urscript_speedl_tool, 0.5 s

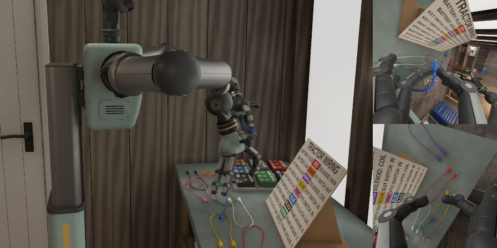R 177 370 1109, 37 93 -6, -80 28 -53, 22, tips 0 -20 129, 23 100 131, 0 19 131, -23 103 129. L 252 315 1573, 28 64 -72, 15 -77 -62, 4, tips 0 12 144, 23 -78 145, 0 -10 146, -23 -78 145. Base. Camera 606, 0 19 98, 100 -1 0

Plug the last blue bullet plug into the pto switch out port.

speedl(in_tool([-0.132, -0.089, 0.026, -0.15, -0.11, 0.34]), a=5) # right
rq_move(210) # right
set_thumb([0.000, 0.000, 0.000]) # right
set_index([0.000, 0.000, 0.000]) # right
set_middle([0.000, 0.000, 0.000]) # right
set_ring([0.000, 0.000, 0.000]) # right
speedl(in_tool([0.001, 0.000, 0.000, 0.00, 0.00, 0.00]), a=5) # left
rq_move(255) # left
set_thumb([0.000, 0.000, 0.000]) # left
set_index([0.000, 0.000, 0.000]) # left
set_middle([0.000, 0.000, 0.000]) # left
set_ring([0.000, 0.000, 0.000]) # left
set_base([0.000, 0.000, 0.000])
